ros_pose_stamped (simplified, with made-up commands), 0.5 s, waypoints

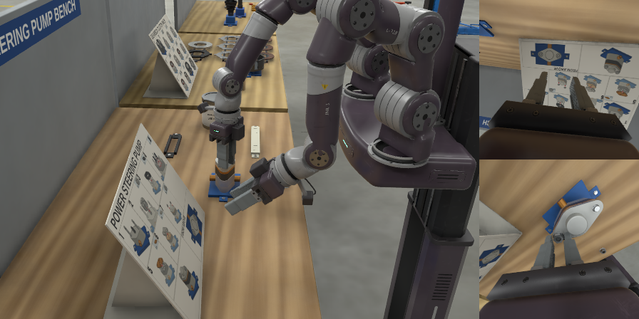R 446 -19 105, 0 0 -100, -49 -87 0, 22. L 413 247 148, 75 -13 -65, 17 99 0, 45. Base. Camera 394 1160 729, 1 -89 -46, -100 -3 2
right_pose: {position: {x: 0.4458, y: -0.0191, z: 0.1051}, orientation: {x: -0.967, y: 0.256, z: -0.001, w: 0.002}}
right_gripper: {position: 0.0225}
left_pose: {position: {x: 0.4135, y: 0.2468, z: 0.1484}, orientation: {x: 0.077, y: 0.905, z: -0.037, w: 0.417}}
left_gripper: {position: 0.0455}
base: {forward: 0.0000, left: 0.0000, turn_left: 0.000}

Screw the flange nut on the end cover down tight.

right_pose: {position: {x: 0.4467, y: -0.0178, z: 0.1054}, orientation: {x: -0.951, y: 0.308, z: 0.000, w: 0.000}}
right_gripper: {position: 0.0005}
left_pose: {position: {x: 0.4134, y: 0.2469, z: 0.1484}, orientation: {x: 0.077, y: 0.905, z: -0.037, w: 0.417}}
base: {forward: 0.0000, left: -0.0001, turn_left: 0.000}
